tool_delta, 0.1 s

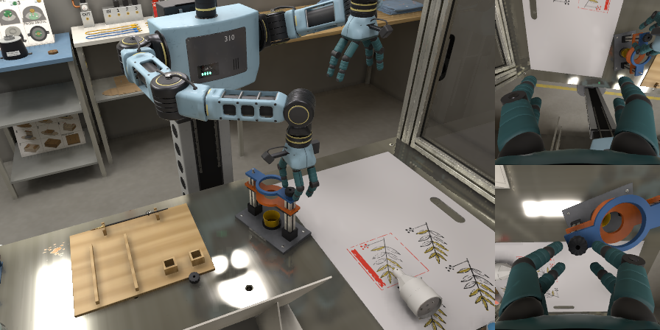R 101 618 783, 1 100 0, -38 0 93, 40, tips 18 -28 131, 19 28 131, -19 28 131, -19 -28 131. L 261 388 972, 0 100 0, -87 0 -49, 112, tips 19 66 131, 19 -66 131, -19 -66 131, -19 66 131. Base. Camera 794, -2 57 82, 100 4 0

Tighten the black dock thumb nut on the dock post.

R504511500500501426499t500500500i500500500m500500500r500500500 L500500500500500500500 B500500500
